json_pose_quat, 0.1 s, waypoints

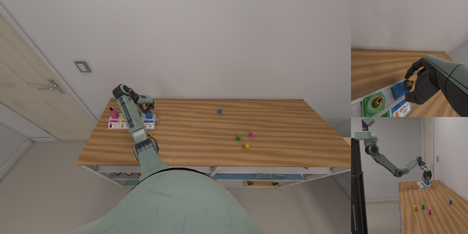R 687 260 124, 0 0 -100, 66 -75 0, 20, tips 8 28 148, 32 81 150, 9 54 84, -14 50 75. Base. Head 5 50. Camera 107 6 758, 64 5 -77, 8 -100 0
{"arm": {"position": [0.687, 0.260, 0.124], "rotation": [0.000, -0.936, -0.351, 0.000], "gripper": 0.020, "thumb": [0.008, 0.028, 0.148], "index": [0.032, 0.081, 0.150], "middle": [0.009, 0.054, 0.084], "ring": [-0.014, 0.050, 0.075]}, "base": [0.000, 0.000, 0.000], "head": [0.080, 0.879]}

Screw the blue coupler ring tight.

{"arm": {"position": [0.687, 0.260, 0.123], "rotation": [0.001, -0.934, -0.357, 0.001], "gripper": 0.010, "thumb": [-0.003, 0.037, 0.148], "index": [0.042, 0.075, 0.149], "middle": [0.009, 0.054, 0.083], "ring": [-0.014, 0.051, 0.073]}, "head": [0.082, 0.880]}
